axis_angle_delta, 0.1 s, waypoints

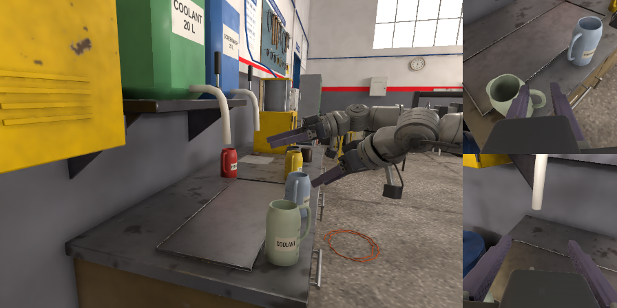R 731 -160 272, 91 30 -29, 31 -95 0, 80. L 591 -69 198, 61 -51 -60, -65 -76 0, 30. Camera 591 596 394, 32 -92 -20, -94 -33 1

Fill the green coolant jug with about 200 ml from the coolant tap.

right position: 0.0 0.1 -2.6; rotation: 0.23 -0.90 -0.36 1.2
left position: -0.1 0.0 -2.7; rotation: -0.79 -0.61 -0.04 1.2
